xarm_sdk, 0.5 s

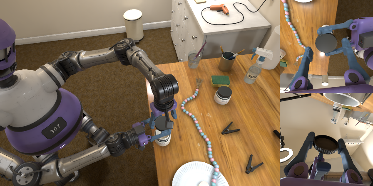R 608 305 923, 44 90 0, -90 44 0, 66. L 607 306 956, 0 0 -100, -44 -90 0, 86. Camera 808 16 1599, -45 42 -79, 76 65 -9
right.set_servo_cartesian([608.3, 305.5, 922.8, -147.2, 90.0, -83.2])
right.set_gripper_position(560)
left.set_servo_cartesian([607.5, 306.3, 955.7, 179.9, -0.1, -25.8])
left.set_gripper_position(732)

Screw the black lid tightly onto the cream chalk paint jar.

right.set_servo_cartesian([608.1, 305.6, 922.4, -107.1, 89.9, -43.1])
right.set_gripper_position(467)
left.set_servo_cartesian([608.0, 305.7, 934.9, 179.9, -0.1, -25.8])
left.set_gripper_position(706)
